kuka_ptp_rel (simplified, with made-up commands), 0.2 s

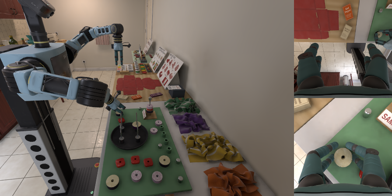R joints 86 24 -119 119 -148 51 -13, 399 40 899, 41 40 -82, 70 -71 0, 16, tips 19 -18 128, 19 14 127, -19 28 130, -19 -28 130. L joints 144 68 -125 113 113 -98 131, 402 305 1169, 0 0 -100, 0 -100 0, 112, tips 19 66 131, 19 -66 131, -19 -66 131, -19 66 131. Torso joints 759. Base. Camera 455 -787 1444, 13 87 -48, 99 -14 2

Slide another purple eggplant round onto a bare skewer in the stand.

R: PTP_REL {A1 1.50, A2 0.58, A3 0.57, A4 1.22, A5 2.04, A6 0.24, A7 -0.65}
R: GRIP(38.3)
R: SET_thumb({thumb_x 0.0, thumb_y -5.2, thumb_z 1.7})
R: SET_index({index_x 0.0, index_y 8.1, index_z 2.6})
R: SET_middle({middle_x 0.0, middle_y 8.4, middle_z 2.9})
R: SET_ring({ring_x 0.0, ring_y -8.1, ring_z 3.0})
